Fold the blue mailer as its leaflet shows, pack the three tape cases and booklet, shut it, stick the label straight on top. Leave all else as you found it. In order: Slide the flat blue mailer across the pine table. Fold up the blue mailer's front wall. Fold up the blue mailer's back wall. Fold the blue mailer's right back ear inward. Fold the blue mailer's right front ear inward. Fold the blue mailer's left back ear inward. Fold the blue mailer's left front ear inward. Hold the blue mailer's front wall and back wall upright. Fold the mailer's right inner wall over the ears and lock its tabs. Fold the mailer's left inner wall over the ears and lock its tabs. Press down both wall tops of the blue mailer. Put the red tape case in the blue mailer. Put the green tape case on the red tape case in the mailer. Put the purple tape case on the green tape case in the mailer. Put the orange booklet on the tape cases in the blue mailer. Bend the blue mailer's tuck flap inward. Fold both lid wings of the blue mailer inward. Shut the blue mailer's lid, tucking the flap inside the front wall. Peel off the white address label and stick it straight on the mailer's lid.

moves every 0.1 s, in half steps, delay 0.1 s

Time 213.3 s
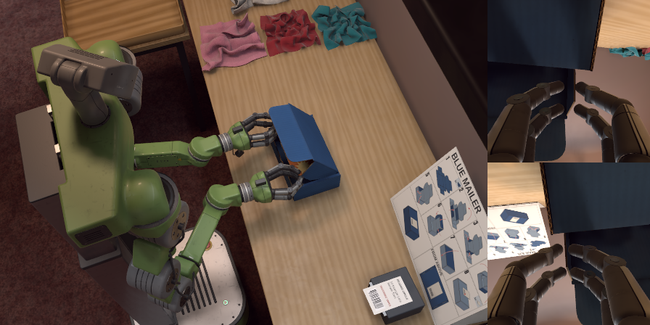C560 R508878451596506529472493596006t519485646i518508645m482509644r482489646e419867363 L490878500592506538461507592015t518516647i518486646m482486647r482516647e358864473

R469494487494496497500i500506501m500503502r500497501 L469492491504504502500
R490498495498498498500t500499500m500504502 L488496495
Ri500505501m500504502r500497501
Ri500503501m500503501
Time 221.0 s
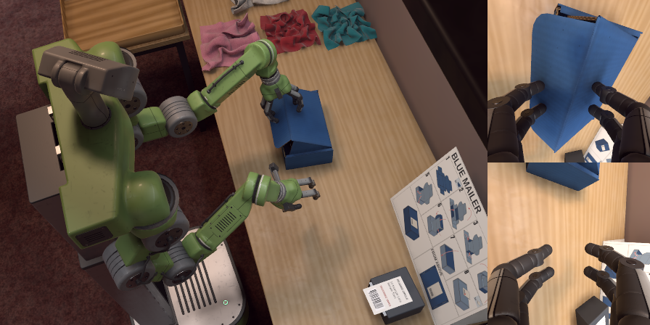C560 R513874438543583536585450515044t518470647i518530647m482530646r482470647e426856381 L503873510526596487592479533065t518539647i518459646m482459647r482537646e422842488

R501510582537492549500
R501510580535492551500 Li500501499
R501510578533492553500
R501512576529492552500
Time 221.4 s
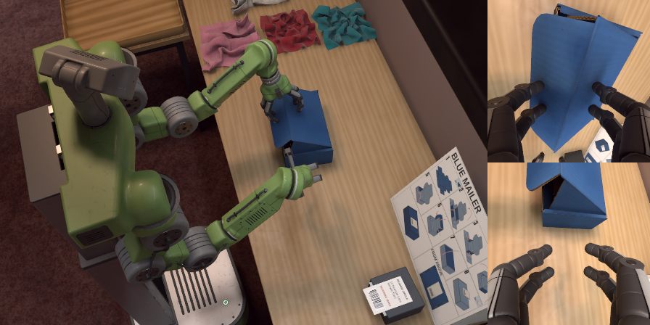C560 R513877454514582556597477510044t518470647i518530647m482530646r482470647e437853386 L503873510526596487592479533065t518539647i518459646m482459647r482537646e422842488

R498518570520492538500 Li500501500
R495526561512496521500
R494534547507498509500
R493534535 Li500502500
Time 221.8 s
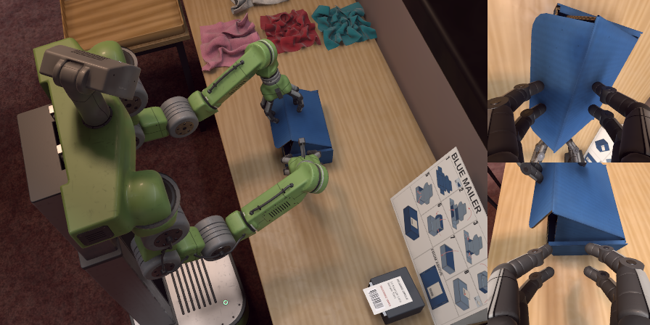C560 R512882470491575566599500513044t518470647i518530647m482530646r482470647e450850393 L503873510526596487592479533065t518539647i518459646m482459647r482537646e422842488

R494530521
R497526510 Lm500502500
R498524504
R498522504 L500500498502502500500
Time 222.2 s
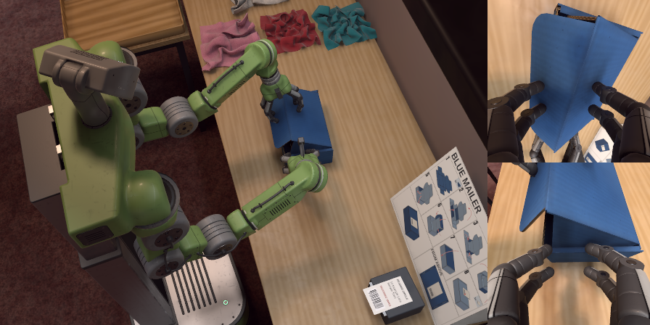C560 R512888473491574566599500513044t518470647i518530647m482530646r482470647e450852394 L503873510526596487592479533065t518539647i518459646m482459647r482537646e422842488

R498514502 L499500492512508503500
L501500486522516504500
L502500482527522506500
L502502482525520506500i500500501
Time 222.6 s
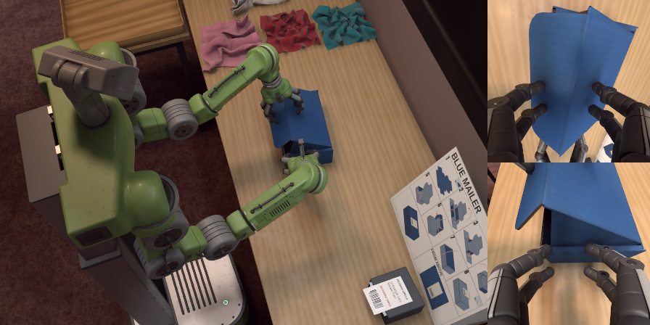C560 R512889473491574567599499513044t518470646i518530647m482530646r482470647e450852394 L503873508523597496595478522064t518539647i518460646m482460647r482537646e423843486

Ri500501500 L501502490514512503500
L500500496i500501500
Rt500501500
L498500500500500500500m500500501
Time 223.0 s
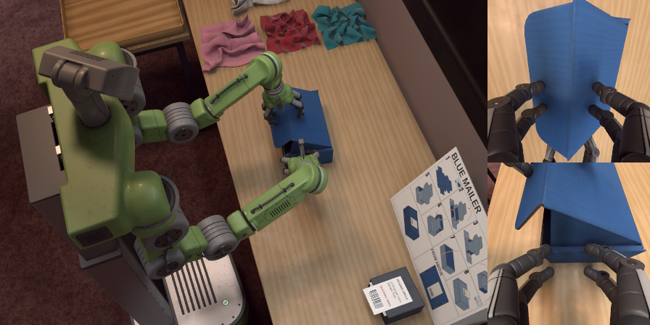C560 R512889473491574567599499514044t518470646i518530646m482530646r482470647e450852394 L503873507521598503597479513063t518539647i518461646m482460647r482537646e423844484

L500502500
L506504499500500502500
L512506501500500504500
L516502501501500506500m500501500
L518498502499500508500
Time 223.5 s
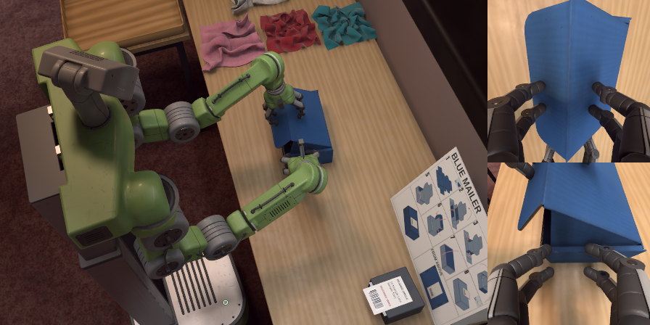C560 R512889473491574567599499514044t518470646i518530646m482530646r482470647e450853394 L504874507519598503597481513064t518539647i518460646m482459647r482537646e425843484

L520496502499500510500m500503499
L518498502499500510500
L518500500499500508500i500503500m500504499
Rt500500501 L516502501499500508500i500504500m500505500
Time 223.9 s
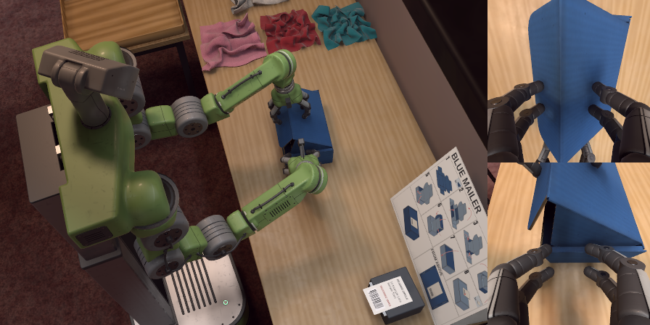C560 R512889473491574567599499513044t519470646i518530646m482530646r482470647e450853394 L508874507511599502599489513065t518539647i518459646m482457647r482537646e432839486

L510502501
Rt500500501i500501501 Li500505500m500506500
hold
Li500505500m500506499
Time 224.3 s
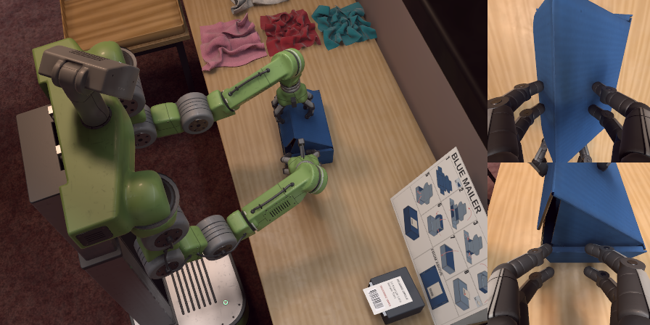C560 R512889473491573567599499513044t519470647i518530646m482530646r482470647e450853394 L510874508507600502599493512065t518539647i518459646m482458647r482537646e436836486

L502500498i500505500m500506499
R496514500t499499500 Li500505500m500506500
R496516500 Li500505500m500506500
L506502499
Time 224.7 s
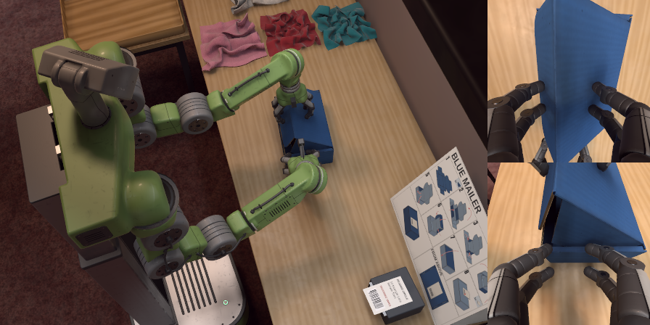C560 R512889473492573567599499513043t519471647i518530647m482530646r482470647e450853394 L510874508507600502599493512063t518539647i518460646m482459646r482537646e436836486

R496516498496500500500 L512506501500500496500
L512510501
L510512501
hold
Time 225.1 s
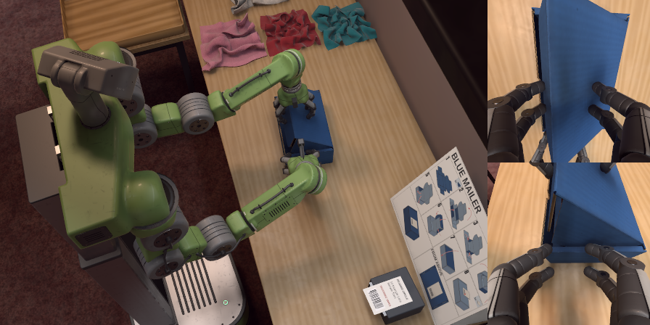C560 R512889473492573568599499513044t519470647i518530646m482530646r482470647e450853394 L511875508508600502599492512063t518539647i518461646m482460647r482537646e437837487

Rt498499500
Lm500504500
hold
L500504500500500496500
L494510499499500490500
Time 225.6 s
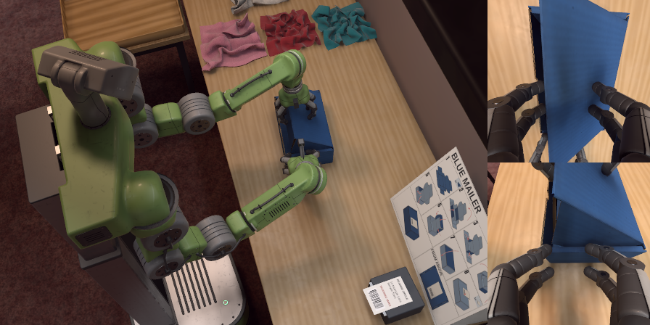C560 R512889473492573568599499513044t519470646i518530646m482530646r482470647e450853394 L512876508508600502599492512063t518539647i518461646m482461647r482537646e437837487

L486516497501500486500m500503500
L484518497502500482500
R496516498 L486520499502500482500t500499500
L488514499500500496500i500502501
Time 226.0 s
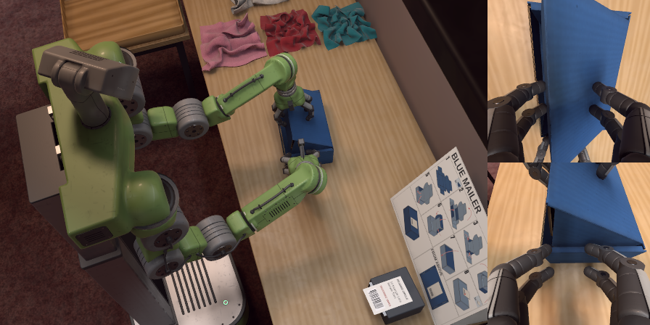C560 R512889473492573568599499512044t519470646i518530646m482530646r482470647e450853394 L510878507517598503598483512062t518540647i518462646m482461647r482539647e430843485

L488510499499500512500m500501501
Rt498499501 L490510499498500520500t500497500r500496500
L488512499496500524500i500506500m500506500r500494500
Ri500502501 L490510499498500518500t500493499i500511498m500512498r500489499
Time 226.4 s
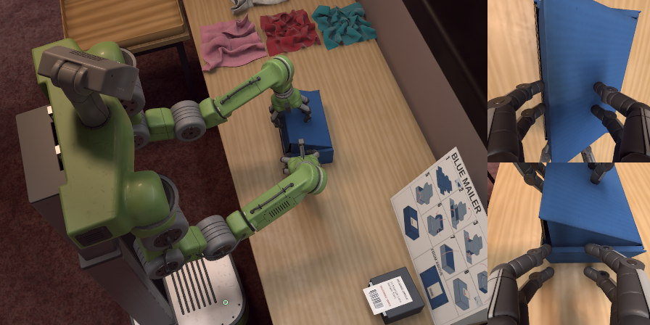C560 R512889473492573568599499512044t519470646i518530646m482530646r482470647e450853394 L508880507513599502598486512065t518541647i518460647m482460647r482542646e430843485

Lt500492499i500510498r500487499
Lt500491499i500511498m500511498r500484499
Lt500493499r500485499
Ri500503501 Lt500495499i500506499m500506499r500488499
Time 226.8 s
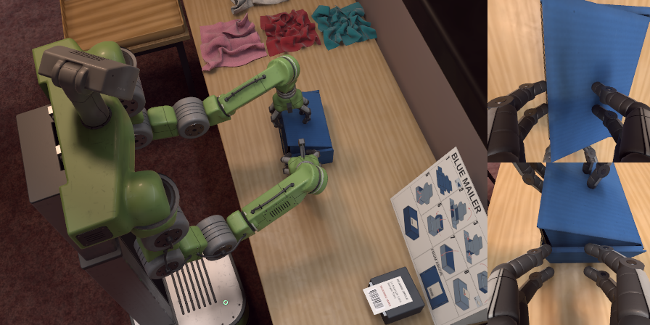C560 R512889473492573568599500513044t518470647i518529646m482530646r482470647e450853394 L507880507507600501599493512058t518538647i518465646m482464647r482543647e432841486

L496508500t500498500i500503500m500503500r500492500
Rt499500500 L490514499499500506500t500499500i500501500m500502500r500493500
L482522498499502510500t500500501i500501500m500501499r500494500
L482528500499502512500r500494500
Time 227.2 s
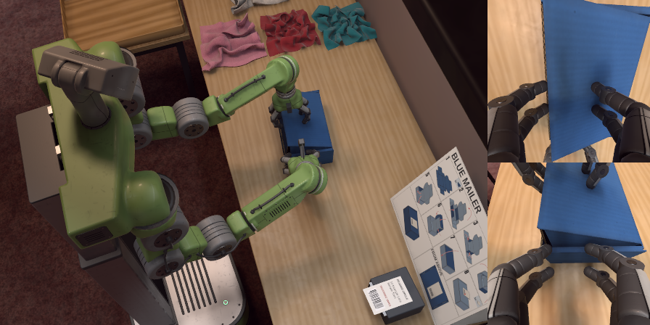C560 R512889473492573568599500513044t518470647i518530647m482530646r482470647e450853394 L506881507507600501599493512058t518538646i518465647m482465647r482543647e431841485

L486526499499500512500i500498500m500497500
L492520501t500502499i500496500m500495500r500499500
L498514500500500504500r500499500
L498510500t500501500i500497500m500497500
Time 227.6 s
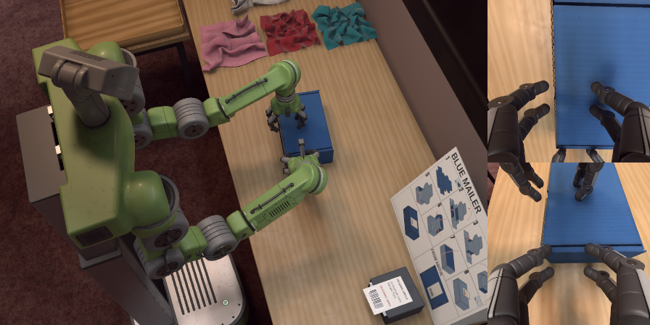C560 R512889473492573568599499513044t518470646i518530647m482530646r482470647e450853394 L503886507499600500599501512059t518538647i518463646m482463646r482539647e432842485

L498510500
Rt498500501
hold
hold
